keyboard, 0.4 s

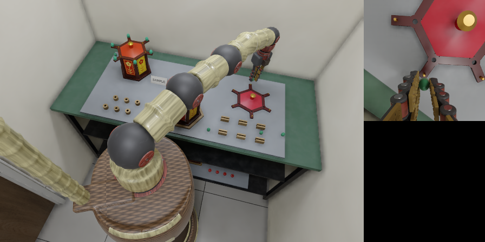R 426 956 908, -1 100 -1, -88 -1 -48, 15. Base. Camera 1039, 1 84 54, 100 -2 0

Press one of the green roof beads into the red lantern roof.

> d3 f17 w1 x15
